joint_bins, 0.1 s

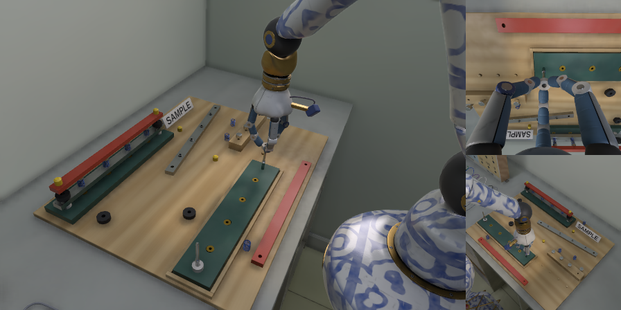R joints 10 21 -14 115 7 45 -88, 435 -146 109, 0 0 -100, 49 87 0, 16, tips 0 -15 146, 14 9 146, -14 8 147. Torso joints 544. Base. Camera 246 485 564, 32 -73 -61, -89 -44 6

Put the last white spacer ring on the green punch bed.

129 131 129 129 129 124 127 2 128 128 128 128 128 128 128 128 128 128 128 128 128
